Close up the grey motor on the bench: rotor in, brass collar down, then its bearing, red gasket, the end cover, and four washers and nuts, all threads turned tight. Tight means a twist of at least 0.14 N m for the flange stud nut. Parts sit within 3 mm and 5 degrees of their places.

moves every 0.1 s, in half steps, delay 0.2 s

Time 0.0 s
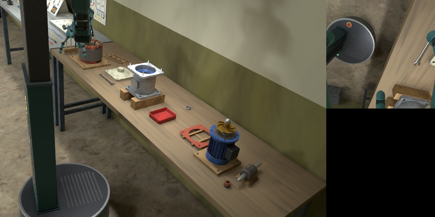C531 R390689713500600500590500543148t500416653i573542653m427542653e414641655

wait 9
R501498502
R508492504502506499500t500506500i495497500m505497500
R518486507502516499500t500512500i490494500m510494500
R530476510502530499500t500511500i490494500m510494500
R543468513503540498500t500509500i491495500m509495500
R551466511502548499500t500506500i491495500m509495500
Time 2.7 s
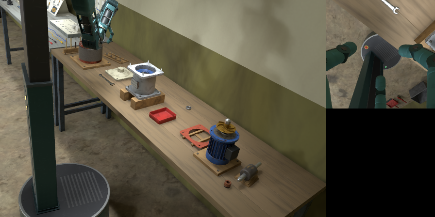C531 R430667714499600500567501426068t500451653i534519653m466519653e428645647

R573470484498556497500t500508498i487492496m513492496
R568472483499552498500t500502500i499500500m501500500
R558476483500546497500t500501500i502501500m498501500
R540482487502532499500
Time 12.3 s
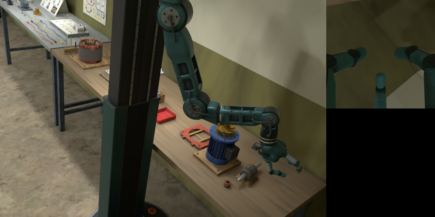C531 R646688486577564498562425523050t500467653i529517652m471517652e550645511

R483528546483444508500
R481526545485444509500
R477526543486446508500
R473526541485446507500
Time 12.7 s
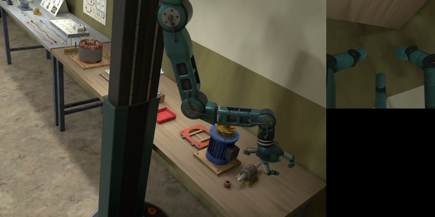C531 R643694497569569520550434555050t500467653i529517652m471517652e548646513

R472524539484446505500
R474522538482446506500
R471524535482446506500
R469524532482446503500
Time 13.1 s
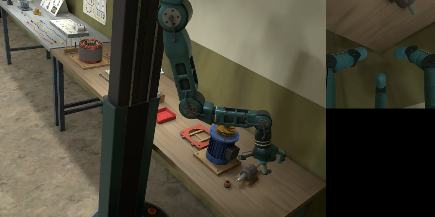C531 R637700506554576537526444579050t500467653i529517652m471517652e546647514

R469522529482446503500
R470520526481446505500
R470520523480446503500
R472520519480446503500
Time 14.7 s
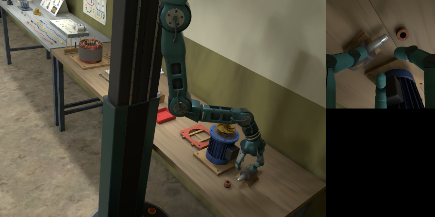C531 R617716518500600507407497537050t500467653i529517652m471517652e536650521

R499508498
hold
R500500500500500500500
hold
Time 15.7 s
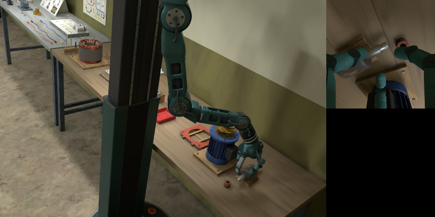C531 R617722517500600500403500526050t500467653i529517652m471517652e535650521

R500552500
R500538500
R500526500
R500514500
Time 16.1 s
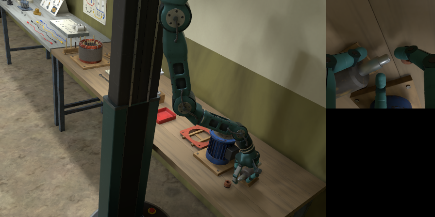C531 R617735517500600500404500526050t500467653i529517652m471517652e539649521

R500504500
hold
hold
Rt500516502m509495502
Rt500514503
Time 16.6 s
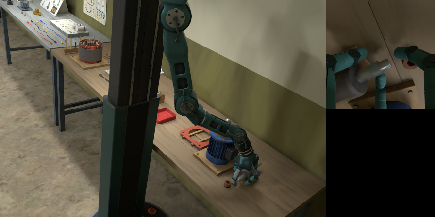C531 R617737517500600500404500526050t500467653i529517652m471517652e541649521

Rt500516501m510494502
Rt500514498m511493500
Rm513493498
Rt500509497m511493497
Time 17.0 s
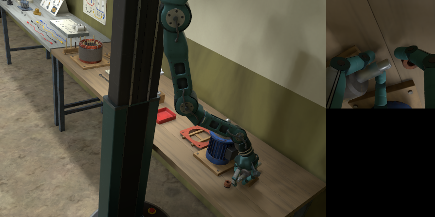C531 R617737517500600500404500526033t500483655i529517652m480512655e541649521

Rt500511495m507496498
Rt500514493m509495497
Rt500516492m513492495
Rt500516492m516491493
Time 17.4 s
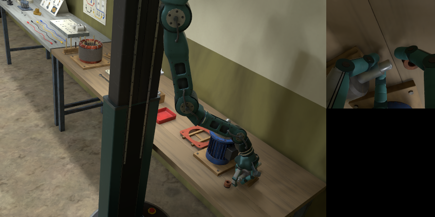C531 R617737517500600500404500526022t500489653i529517652m488507654e541649521

hold
hold
Rt500498501i498499500m505497497
Ri496498500
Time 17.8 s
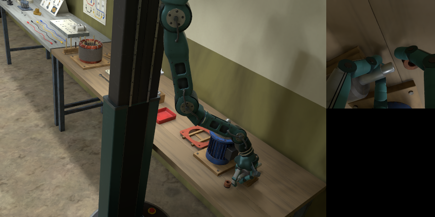C531 R617738517500600500403500526018t500494652i529517652m489506655e541649521

hold
Ri496498500
Ri496498500
Ri496498500
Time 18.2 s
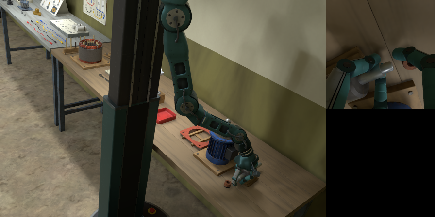C531 R617738517500600500404500526018t500491653i526515652m489507655e541649521

Ri496498500
Ri496498500
Ri496498500
Ri496498500
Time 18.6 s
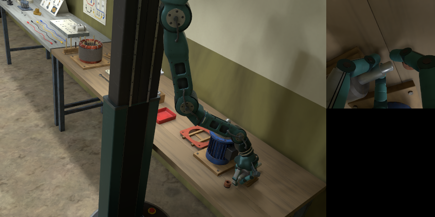C531 R617738517500600500404500526015t500490653i521512652m489507655e541649521

Ri496498500
Ri496498500
Ri496497500
Ri496497500
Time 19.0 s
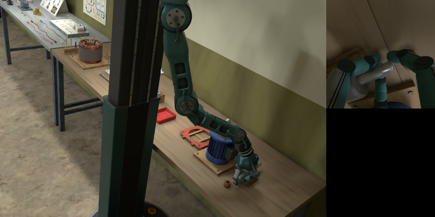C531 R617738517500600500404500526012t500490653i517510652m489507655e541649521

Rt500503499i499499499m507496497
Rt500516492i483490490m523487485
Rt500528481i469482475m537478468
Rt500530478i466480471m540477461
Rt500522484i478487482m531482472
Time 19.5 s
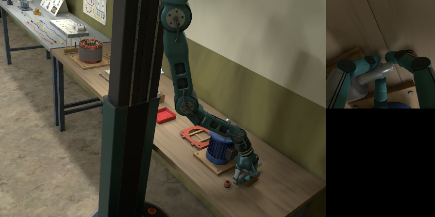C531 R617738517500600500404500526007t500492653i514508652m490506655e541649521

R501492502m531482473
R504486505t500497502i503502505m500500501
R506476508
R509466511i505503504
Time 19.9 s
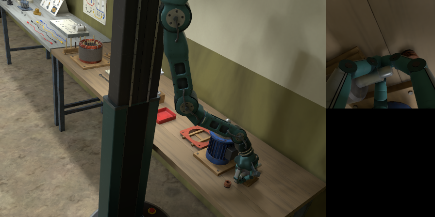C531 R617737517500600500404500526000t500495651i506504648m494503652e541649521

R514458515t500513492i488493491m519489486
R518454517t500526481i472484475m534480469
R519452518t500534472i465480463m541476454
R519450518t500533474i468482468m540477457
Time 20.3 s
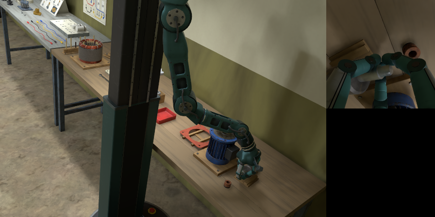C531 R619731519500600500403500526001t500492653i508505651m492504654e540649522

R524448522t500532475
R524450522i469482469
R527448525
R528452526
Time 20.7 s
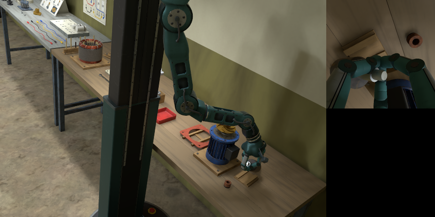C531 R623722523500600500403500526000t500494651i505503648m495503652e541649523

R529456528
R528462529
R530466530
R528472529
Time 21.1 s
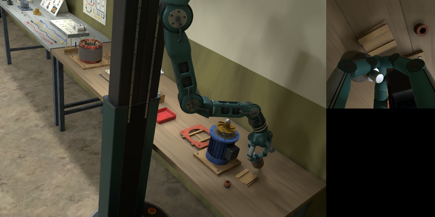C531 R628713528500600499403500526000t500494651i505503648m495503652e546647525

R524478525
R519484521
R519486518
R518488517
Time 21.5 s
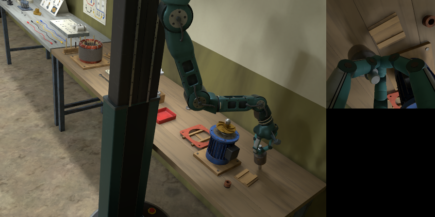C531 R634707534500600500403500526000t500494651i505503648m495503652e552645528

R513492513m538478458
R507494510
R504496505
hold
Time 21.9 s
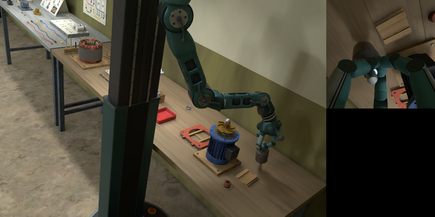C531 R638705537500600500403500526000t500495651i505503648m495503652e556643529

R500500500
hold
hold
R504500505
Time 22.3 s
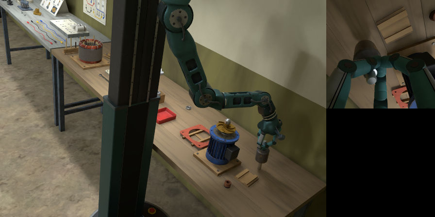C531 R638704538500600500403500526000t500495651i505503648m495503652e557642530

R508500507
R511498511
R514496512
R515496513
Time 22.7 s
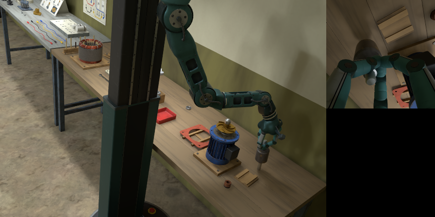C531 R639704539500600500404500526000t500495651i505503648m495503652e558642530

R514498512
R511496511
R509498508
R509502508
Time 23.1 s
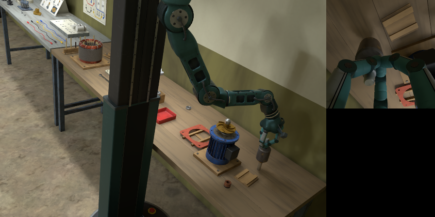C531 R642703541500600500404500526000t500495651i505503648m495503652e561640531

R509502508
R509500508
R509500508
R508498507
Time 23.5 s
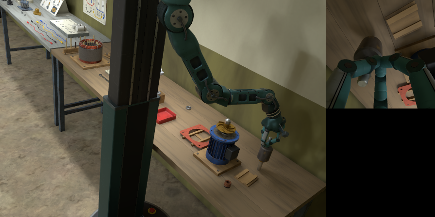C531 R644703543500600500403500526000t500494651i505503648m495503652e563638533

R506500505
Rt500527480i473485476m534480466
Rt500530476i470483471m537479461
Rt500532475i469482469m538478458
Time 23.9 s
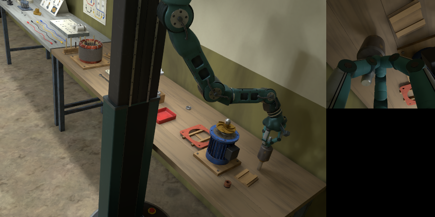C531 R646703545500600500404500526000t500494651i505503648m495503652e565637534

hold
hold
R498498497t500530477i471483472m537479462
R495498494t500525483i476486480m532482471
R492500493t500527480i473485476m534480466
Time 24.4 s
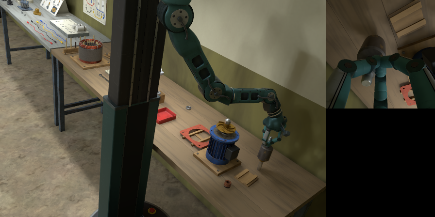C531 R646703545500600500404500526000t500494651i505503648m495503652e566636534

R492500493i474485477m534480467
Rt500522485i480488484m528484475
Rt500517490i486492490m522487483
Rt500520487i482489486m526485478
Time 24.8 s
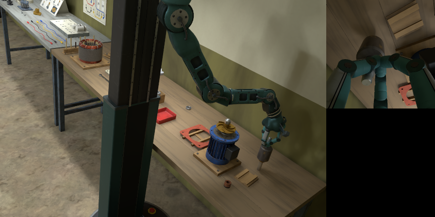C531 R645703544500600500403500526000t500494651i505503648m495503652e564638533

Rt500524484i478487482m530483473
Rt500527480i474485477m533481468
R500500500t500529477i471484473m536479463
Rt500532475i469482469m539478458
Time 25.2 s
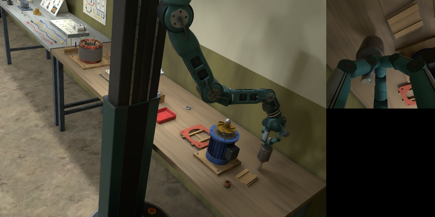C531 R645703544500600500404500526000t500494652i505503648m495503652e564638533

Rt500529476i471483471m536479461
R499500498t500513488i485491487m521488480
R498500497t500489498i508505501m494503497
R495500496t500477501i520512505m480512501
Rt500478503i520512506m480512503
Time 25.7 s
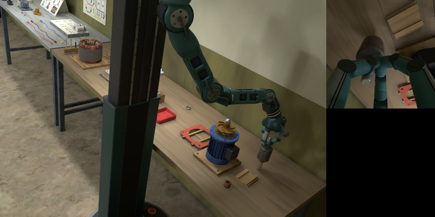C531 R645703544500600500403500526000t500494651i505503648m495503652e564638533

Rt500486503m484509503
Ri506503501m494504501
hold
Rt500501500
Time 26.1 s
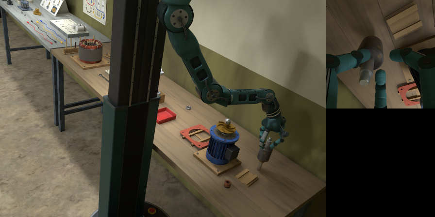C531 R644703543500600500404500526039t500472652i523514652m477514653e563638532

Ri499500500
Rm501500500
Rt500501500i499499500m501499500
R504500505
R508500507
R513500510
R514498512
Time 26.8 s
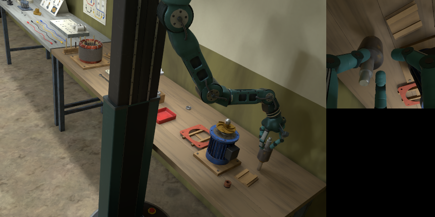C531 R644703543500600500404500526039t500472652i524514652m476514653e563638533

R514498512
R511500511
R510500510
R508500507
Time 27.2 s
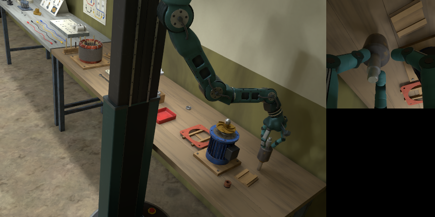C531 R647703546500600500404500526039t500473652i524514652m476514653e567636534

hold
hold
hold
Rt500504500i497498500m504498500
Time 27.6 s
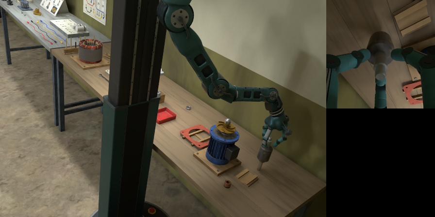C531 R649703547500600500404500526039t500473652i524514652m476514653e569634535

Rt500505500i496498500m505497500
Rt500505500i496498500
Rt500505500i496498500m505497500
Rt500505500i496498500m505497500
Rt500505500i496498500m505497500
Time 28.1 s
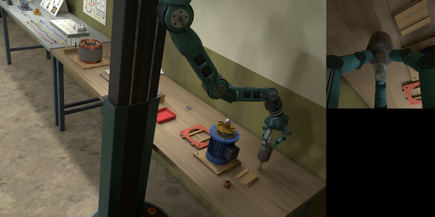C531 R649703547500600500404500526030t500477652i521512652m480511653e569634535

Rt500505500i496498500m505497500
Rt500501500i496498500m505497500
Rt500499500i496498500m501500499
Ri496497500m500500499
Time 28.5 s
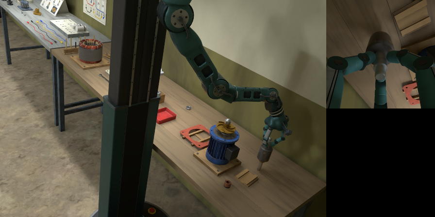C531 R649703547500600500404500526021t500482653i517510652m485509653e569634535

Rt500513494i487493492m515491491
R500500500t500524487i474485481m530483480
Rt500527485i470483476m533481475
hold
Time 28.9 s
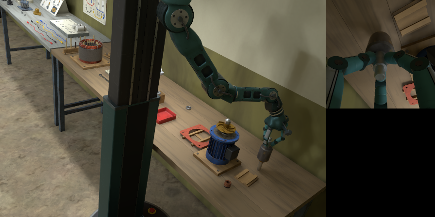C531 R649703547500600500404500526016t500483652i513508652m486508652e569634535

R500496500
R500488500
R500476500t500527484i470483476m534481474
R503460500t500530481i466481471m537479468
R504448502t500533478i464479466m540477463
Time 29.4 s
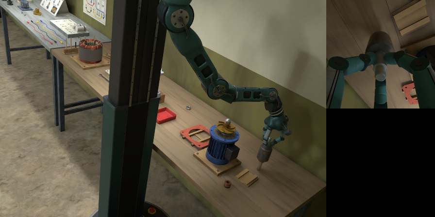C531 R648703547500600500404500526014t500484652i513507652m487508652e568634535

R501440502t500534476i462478464m541477460
R498454501
R497474500
hold
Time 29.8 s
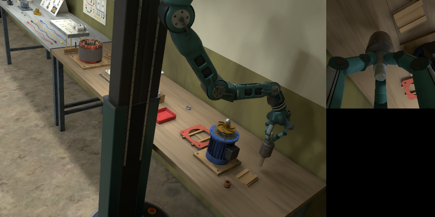C531 R649695547500600500404500526014t500484652i512507651m487507652e568635535

R500488500
hold
R498484501
R496478505500498500500
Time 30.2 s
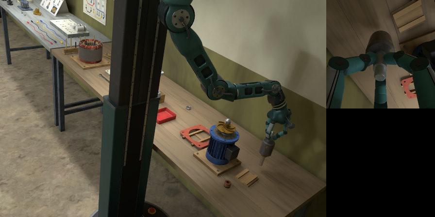C531 R649695547500600500404500526014t500484652i512507651m487507652e568635535

R494468515500494500500
R492454526500490500500
R489442539500484500500
R484434558500476500500
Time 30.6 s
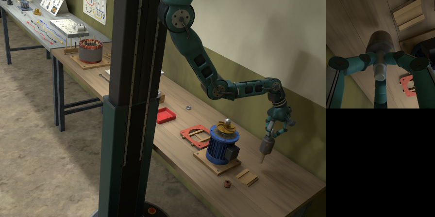C531 R648692550499600500403499523014t500484652i512507651m487507652e568635535

R478430573500470500500
R472428582500466500500i463479465
R471428583500464500500
R470428579502464499500
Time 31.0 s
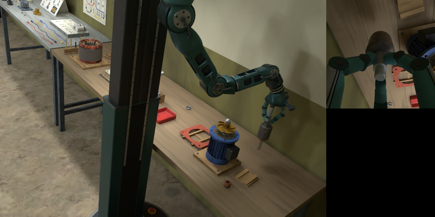C531 R645680563499600499400499505014t500484652i512507651m487507652e567634540

R470434569502468499500
R472442552502474499500
R475454537502480499500
R483466523502488499500m541477459
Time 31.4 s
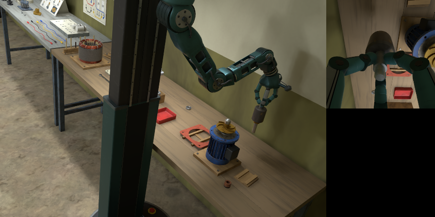C531 R639668579500600499402500479014t500484652i512507651m487507652e566633546

R490476513500494500500
hold
hold
hold
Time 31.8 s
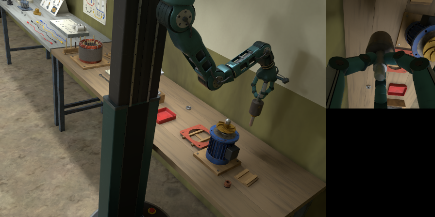C531 R636664584500600499404500471014t500484652i512507651m487507652e566632549

hold
hold
hold
R493486498
hold
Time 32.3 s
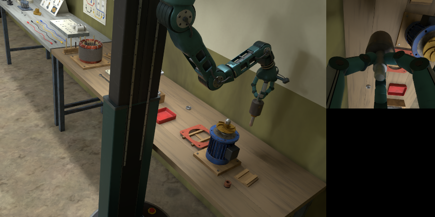C531 R636664584500600499404500471014t500484652i512507651m487507652e566632549

R493486498i463479466m542477459
Ri463479466m542477459
Ri463479466m542477459
Ri463479466m542477459
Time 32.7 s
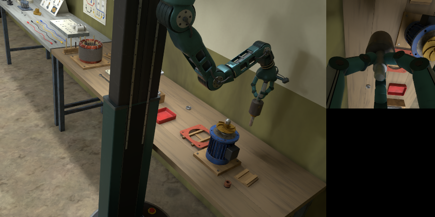C531 R636663584500600499404500471014t500484652i513507651m487507652e566632549

Ri463479466m542477458 B495500503
Ri463479466m542477458 B484500509
Ri463479466m542477458 B469500516
Rm542477458 B456499523
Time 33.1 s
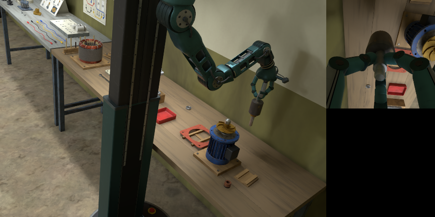C531 R636663584500600500404500471014t500484652i513507651m487507652e565632550

R487486515i463479467m542478459 B447499529
Ri463479467m542478458 B442498531
Ri463479467m542478458 B440498531
Ri463479466m542478458 B444498529
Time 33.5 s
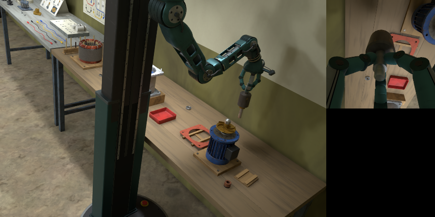C531 R622664606500600499406499465014t500484652i513507651m487507652e554632567

Ri463479466m542478458 B451499524
Ri463479466m542478458 B461499519
R501488489i463479466m542478458 B474500513
Ri463479466m542478458 B489500506
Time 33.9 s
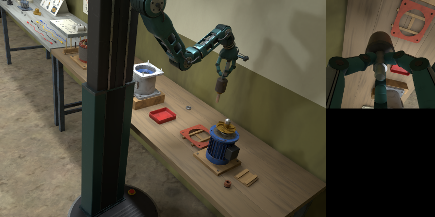C531 R599663636500600499410500457014t500484652i513507652m487507652e536632590

Ri463479466m542478458 B499500508
Ri463479466m542478458 B501500522
R502488493i463479466m542478458 B501500539
R494488505i463480467m542478458 B500500554
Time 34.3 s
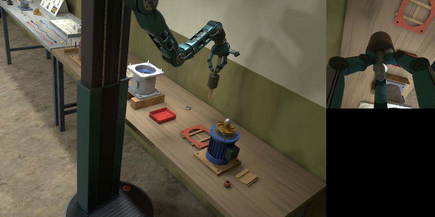C531 R592663644500600499411500455014t500484652i513507652m487507652e530632596

R487486513m542478458 B500500563
Rm542478458 B499500569
Rm542478458 B500500569
R500488493m542478458 B500500564
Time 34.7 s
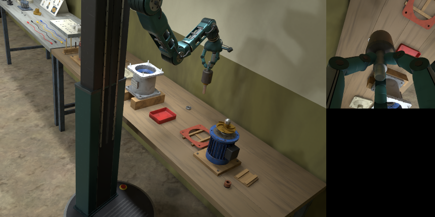C531 R582663660500600499419500442014t500484652i513507652m487507652e526632604

Rm542478458 B500500555
Rm542478458 B500500543
Ri463480467m542478458 B500500528
R498488497i463480467m542478458 B500500511
